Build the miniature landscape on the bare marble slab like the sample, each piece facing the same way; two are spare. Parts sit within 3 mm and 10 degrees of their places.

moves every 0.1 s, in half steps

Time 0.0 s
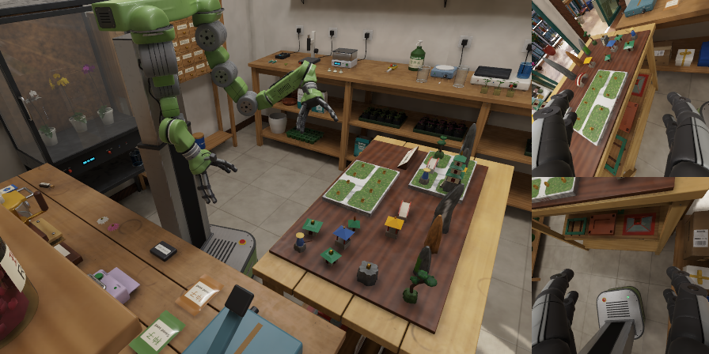C534 R452668493550587503456528415126t518426647i518574647m482574647r482426647e400640560 L546644560510561421411541521126t518574647i518426647m482426647r482574647e473643623

R497500500 L497498500
R504496493 L500496506504500493500
R516492485500498497500 L504492516509498483500
R527486473499496496500 L508486528516498471500
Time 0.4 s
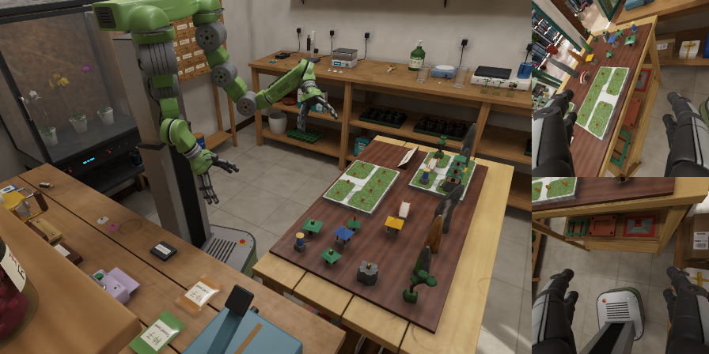C534 R455667490551586503457528414126t518426647i518574647m482574647r482426647e400641557 L547644563516564424415548523126t518574647i518426647m482426647r482574647e472643623

R540480464499496496500 L511480540525496459500
R551474458496494496500 L511468554533494451500
R561466457493492496500 L509454567539494445500
R571462464489490497500 L499442579543494444500
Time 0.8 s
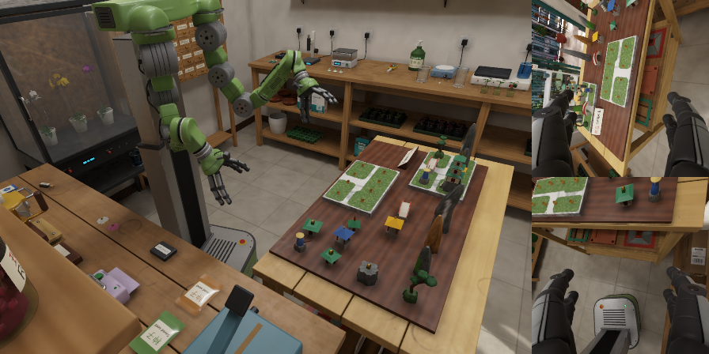C534 R467661481552585503463526411126t518426647i518574647m482574647r482426647e404643543 L550636576543570443436568535126t518574647i518426647m482426647r482574647e468645623

R577458476484488498500 L485434593545494445500
R578458491479486501500 L466430600542492457500
R578456505470484501500 L449432603531490472500
R576454515465484501500 L446432600511482489500
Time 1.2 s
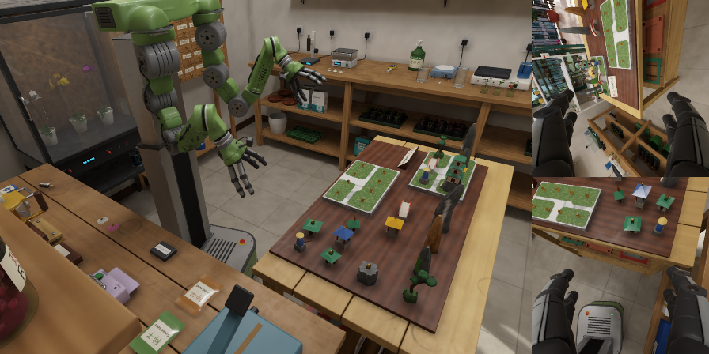C534 R485653480551586493473509404126t518426647i518574647m482574647r482426647e410642533 L542621597565567465453573550126t518574647i518426647m482426647r482574647e462645625

R573448521465486501500 L452430594486472503500
R570446524469490500500 L466428586464464512500
R572446522476492498500 L476424579450460515500
R570450526480490497500 L485424573443460519500
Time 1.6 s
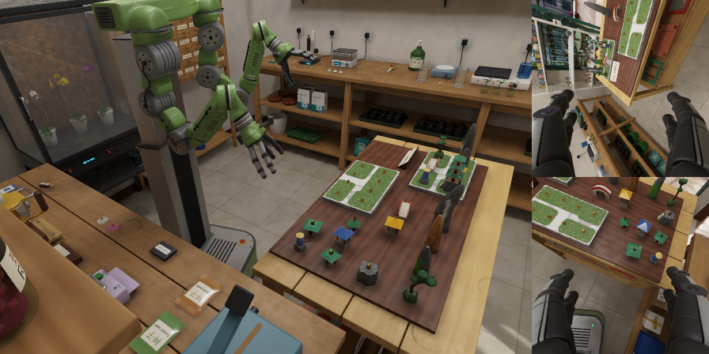C534 R501641484552583479480488403126t518426647i518574647m482574647r482426647e417640529 L536605615570562464438577514126t518574647i518426647m482426647r482574647e461637632

R569456536479488498500 L493426571440466522500
R566458545476486498500 L503440572439476526500
R563458550476486495500 L513458574437488530500
R560456550480490494500 L530482577436494532500
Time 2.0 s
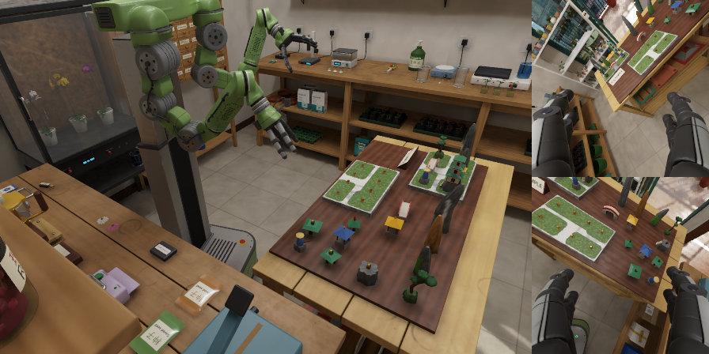C534 R516632494556577471489472405126t518426647i518574647m482574647r482426647e426637529 L537594630563557447424558472126t518574647i518426647m482426647r482574647e461624641

R560454547485492493500 L550508577437492533500
R556458540489494491500 L573532572443482533500
R548464532493498493500 L591552559453468535500
R534470523497500494500 L597562548466456533500
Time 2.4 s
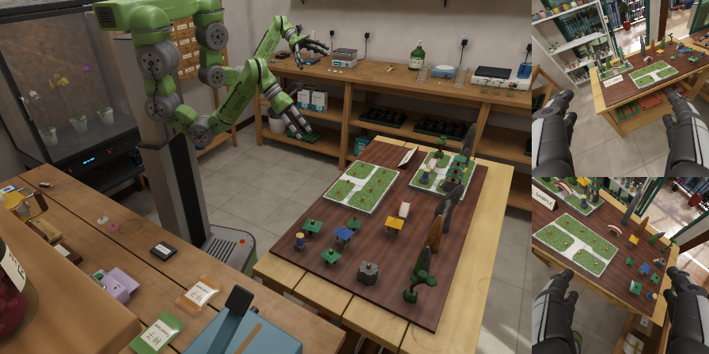C534 R528623502560572466490465407126t518426647i518574647m482574647r482426647e435633531 L554602645559548436421520442126t518574647i518426647m482426647r482574647e467620650

R522476514497500494500 L591564539477448531500
R511484506 L577556534487448524500
R501492501 L560546530494456517500
L545536526500464511500
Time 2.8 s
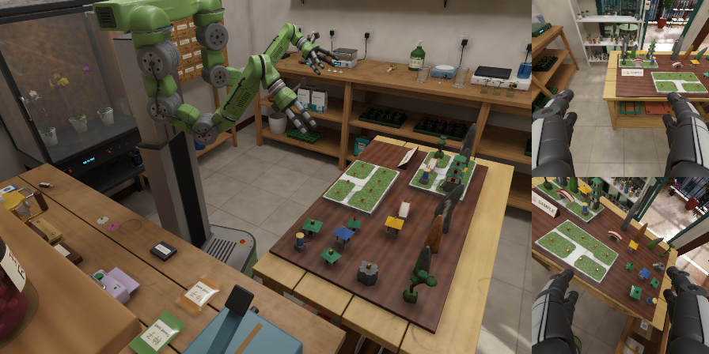C534 R530621504561571466489464407126t518426647i518574647m482574647r482426647e439632532 L569612652569553450441501420126t518574647i518426647m482426647r482574647e472623650

L534526520501472507500
L520516512503484503500
L506506503503494500500
hold
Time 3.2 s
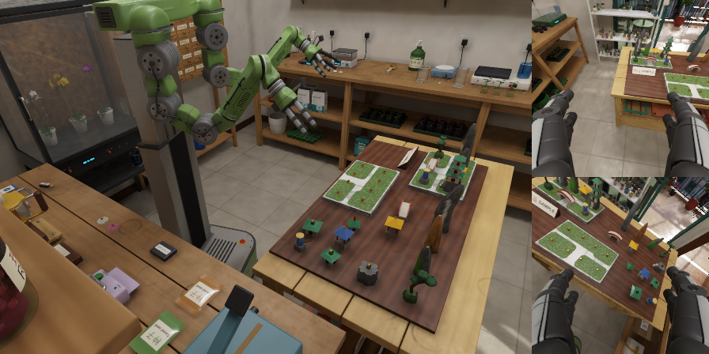C534 R530621504562571466489464407126t518426647i518574647m482574647r482426647e439632532 L574616656572556460452500412126t518574647i518426647m482426647r482574647e473624649

L497498497
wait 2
R496498499
R494498497 L494498497
L494496497
